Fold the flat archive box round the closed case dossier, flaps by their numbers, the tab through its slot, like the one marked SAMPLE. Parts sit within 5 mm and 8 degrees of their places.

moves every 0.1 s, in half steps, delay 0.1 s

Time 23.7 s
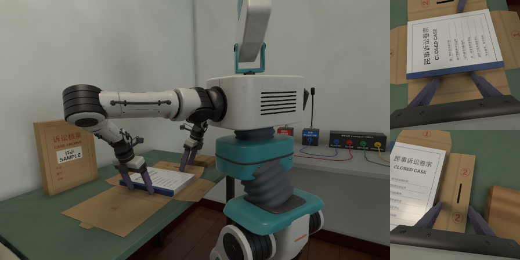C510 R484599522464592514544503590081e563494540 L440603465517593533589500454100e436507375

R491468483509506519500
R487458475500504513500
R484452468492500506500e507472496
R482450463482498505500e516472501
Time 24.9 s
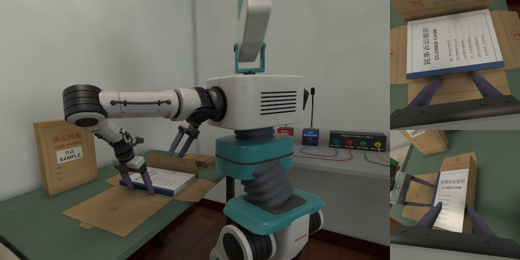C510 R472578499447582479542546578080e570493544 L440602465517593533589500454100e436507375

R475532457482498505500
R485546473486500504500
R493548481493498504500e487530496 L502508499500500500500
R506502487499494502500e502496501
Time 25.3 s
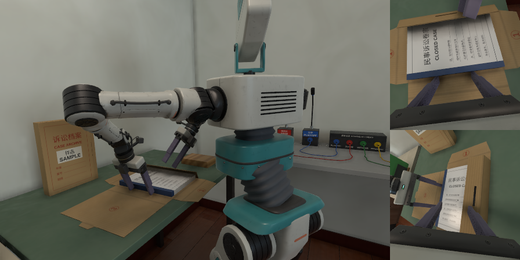C510 R467585491444577469538557573080e566503544 L440602465517593533589500453100e436507375

R519450485503490503504 L502506499
R526446483509482505500 L501496496
R526466483515474507500 L499482498500500500484
R526480483516470509500 L495454509
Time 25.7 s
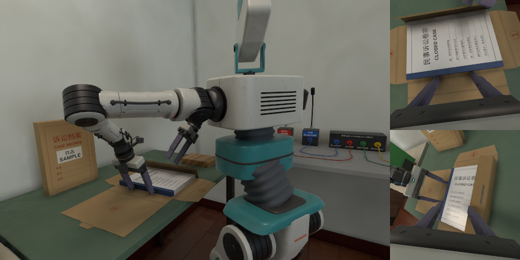C510 R471577487445577467528554579081e569499545 L440602465517593533588500453100e436507375

R525488485516470509500 L491440522501500498500
R524492484516470509500 L486456548503500497500
R524492484516470509500 L479482569503500497500
R523494486516470509500 L476494580504500495500
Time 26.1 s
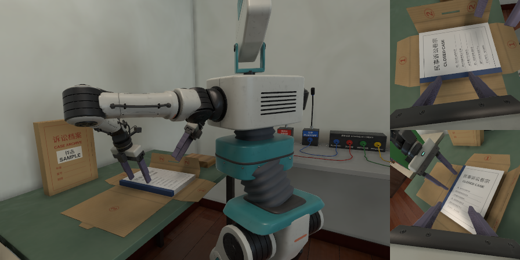C510 R477574484448578465505544590084e571497546 L438592472519592535588499453084e435507376

R523496486516470509500 L475496582506500495500
R524498484516470509500 L476498580505500497500
R524500484516470509500 L477498579505500497500
R524502484516470509500 L476498580505498497500
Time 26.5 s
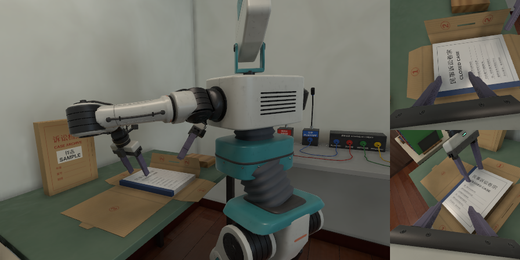C510 R482573480450579463481532593084e573496547 L432591490522590537588498453084e428517390

R524504484516470509500 L474498580505498497500
R526506483516470509500 L474496580505500497500
R525510485517470507500 L475498578505500497500e492520575
R525514485517470507500 L471502575498500499500e496516582
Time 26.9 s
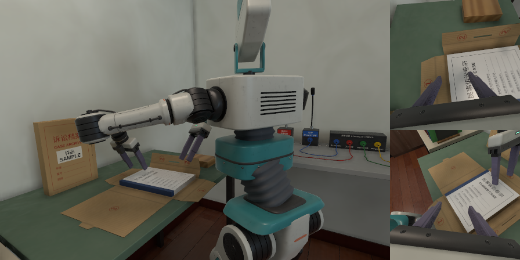C510 R487574477453580462458518589084e574496547 L427590508525588540588496453084e425524405

R527518485516470509500 L467504569490500505500e500510590
R527524485516470509500 L465510554482500511500
R527528485516470509500 L464512537475502515500
R530534484516470509500e491502495 L464514523472502517500
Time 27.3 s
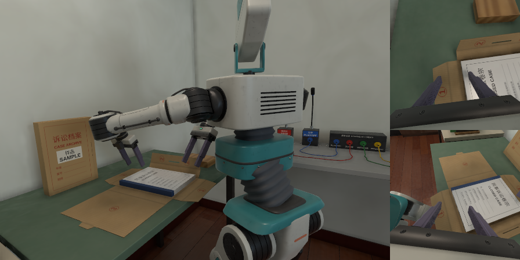C510 R493579474457582462437503578084e574496547 L420592521522593531588495453084e425527425

R530538484516470509500e489502495 L466514517471502519500
R530538484516470509500 L466512515471502519500
R529540486517470507500 L469510514472502517500
R529540486517470507500 L481506509483502509500
